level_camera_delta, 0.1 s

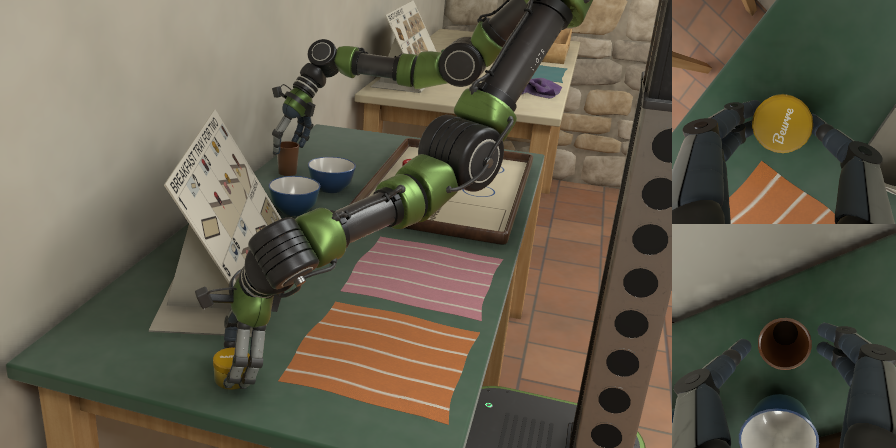R -100 619 1865, -21 97 14, 56 0 83, 73, tips 0 -46 145, 12 45 147, -12 45 147. L -131 672 964, -24 97 -9, -33 0 95, 46, tips 0 32 145, 12 -32 147, -12 -32 147. Base. Camera 696, 1 41 91, 100 -4 0

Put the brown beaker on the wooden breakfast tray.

R501526500500500500501t500500500i500500500m500500500 L500500500500500500485t500488497i500511498m500511498
